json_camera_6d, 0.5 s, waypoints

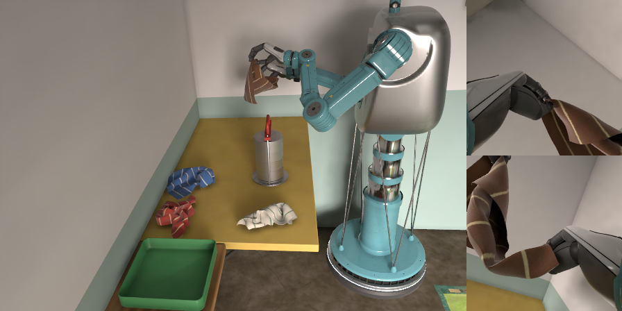R 115 -345 1804, -77 60 24, -63 -77 -10, 0, tips 15 43 123, 22 52 125, 5 53 124. L 85 -389 1588, -76 35 55, 54 80 24, 0, tips 16 -42 122, 21 -56 124, 4 -57 124. Base. Camera 865, -8 -87 -48
{"right": {"position": [0.115, -0.345, 1.804], "rotation": [-0.126, 0.225, -0.966, -0.630, -0.771, -0.097], "gripper": 0.000, "thumb": [0.015, 0.043, 0.123], "index": [0.022, 0.052, 0.125], "middle": [0.005, 0.053, 0.124]}, "left": {"position": [0.085, -0.389, 1.588], "rotation": [0.361, -0.482, 0.798, 0.543, 0.805, 0.240], "gripper": 0.000, "thumb": [0.016, -0.042, 0.122], "index": [0.021, -0.056, 0.124], "middle": [0.004, -0.057, 0.124]}, "base": [0.000, 0.000, 0.000]}

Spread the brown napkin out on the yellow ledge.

{"right": {"position": [0.119, -0.415, 1.801], "rotation": [0.003, 0.514, -0.857, -0.650, -0.651, -0.393], "gripper": 0.000, "thumb": [0.017, 0.053, 0.119], "index": [0.021, 0.043, 0.121], "middle": [0.004, 0.051, 0.123]}, "left": {"position": [0.085, -0.389, 1.589], "rotation": [0.361, -0.482, 0.798, 0.543, 0.805, 0.240], "gripper": 0.000, "thumb": [0.016, -0.047, 0.121], "index": [0.021, -0.051, 0.122], "middle": [0.004, -0.055, 0.123]}, "base": [0.000, 0.000, 0.000]}
